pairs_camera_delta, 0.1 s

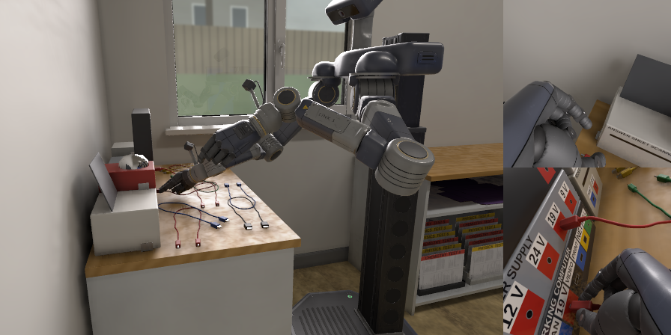R -334 81 1277, -84 53 -12, -19 -7 98, 0, tips 12 39 123, 16 59 126, 7 45 62, -10 43 56, -22 42 51. L -108 -25 865, -61 57 55, 56 -19 81, 18, tips 15 -24 124, 16 -70 125, 6 -43 75, -10 -40 66, -22 -39 60. Base. Camera 1175, 0 -97 -23

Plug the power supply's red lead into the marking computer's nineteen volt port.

R: position x=-8 y=+0 z=-4 rotation rx=-2.0 ry=-1.5 rz=-0.2 thumb thumb_x=+8 thumb_y=+35 thumb_z=-19 index index_x=+8 index_y=-40 index_z=-23 middle middle_x=+0 middle_y=+0 middle_z=+1 ring ring_x=-1 ring_y=+0 ring_z=+1 little little_x=+0 little_y=+0 little_z=+1 | L: position x=+0 y=+1 z=-1 grip=+1 thumb thumb_x=+0 thumb_y=+0 thumb_z=+0 index index_x=+0 index_y=+0 index_z=+0 middle middle_x=+0 middle_y=+0 middle_z=+0 ring ring_x=+0 ring_y=+0 ring_z=-1 little little_x=+0 little_y=+0 little_z=+0 | base forward=+0 left=+0 turn_left=+0.0
